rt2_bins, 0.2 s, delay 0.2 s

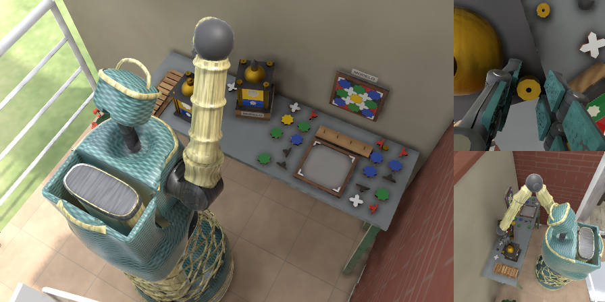R 554 45 182, 0 0 -100, 78 -62 0, 28. Base. Camera -401 -694 1678, 40 29 -87, 49 -87 -6

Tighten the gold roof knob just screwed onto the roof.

0 128 128 135 128 128 201 190 128 128 128
